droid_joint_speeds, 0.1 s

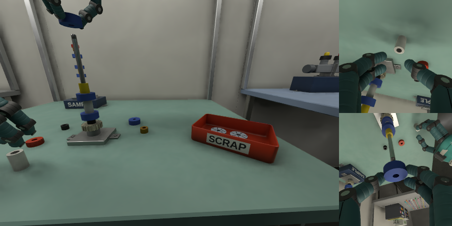R joints 126 46 -62 90 101 -79 -71, 526 66 279, 17 45 -88, -84 53 10, 30, tips 0 -25 145, 12 24 147, -12 22 146. L joints 132 89 -116 138 -110 39 151, 444 167 66, 34 -36 -87, 43 88 -19, 29, tips 0 23 145, 12 -22 147, -12 -23 146. Torso joints 377. Base. Head -19 18. Camera 183 -30 164, 90 -31 -30, -32 -95 0

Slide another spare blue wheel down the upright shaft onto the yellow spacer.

[-0.15, -0.01, 0.01, -0.02, 0.01, 0.05, -0.13, 0.88, 0.000, 0.000, 0.000, 0.000, 0.000, 0.000, 0.000, 0.000, 0.000, -0.13, -0.03, -0.01, -0.03, -0.15, -0.06, 0.05, 0.77, 0.000, 0.000, 0.000, 0.000, 0.000, 0.000, 0.000, 0.000, 0.000, 0.000, 0.000, 0.000, 0.00, 0.00, 0.00]
